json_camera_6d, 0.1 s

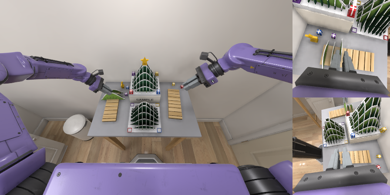R 203 -57 495, -64 44 63, 0 -82 58, 13. L -250 -38 667, 56 47 68, 3 81 -58, 13. Base. Head 0 54. Camera 1501, 0 -58 -81
{"right": {"position": [0.203, -0.057, 0.495], "rotation": [-0.765, -0.374, -0.523, 0.003, -0.815, 0.579], "gripper": 0.013}, "left": {"position": [-0.250, -0.038, 0.667], "rotation": [0.827, -0.349, -0.441, 0.031, 0.811, -0.584], "gripper": 0.013}, "base": [0.000, 0.000, 0.000], "head": [0.006, 0.951]}

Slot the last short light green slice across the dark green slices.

{"right": {"position": [0.203, -0.057, 0.495], "rotation": [-0.766, -0.374, -0.523, 0.003, -0.815, 0.579], "gripper": 0.013}, "left": {"position": [-0.250, -0.038, 0.667], "rotation": [0.827, -0.355, -0.437, 0.040, 0.811, -0.584], "gripper": 0.000}, "base": [0.000, 0.000, 0.000], "head": [0.008, 0.949]}
